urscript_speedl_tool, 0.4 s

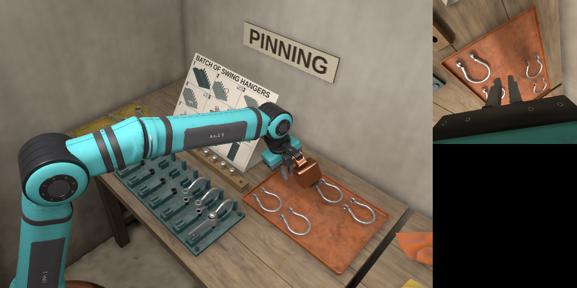R 224 785 753, 31 95 3, 83 -29 47, 15. Base. Camera 900, 0 66 75, 100 0 0

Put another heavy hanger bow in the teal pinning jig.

speedl(in_tool([-0.075, 0.151, 0.142, 0.04, 0.12, 0.18]), a=5)
rq_move(221)
set_base([0.000, 0.000, 0.000])
